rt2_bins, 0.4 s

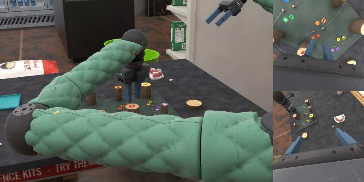R 784 -367 288, 30 68 -66, 86 -49 -11, 110. L 768 73 73, 10 -2 -100, 3 -100 2, 30. Camera -129 729 555, 74 -55 -38, -61 -80 -2

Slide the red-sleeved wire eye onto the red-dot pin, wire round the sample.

0 128 128 128 128 128 128 0 101 130 171 122 78 114 185
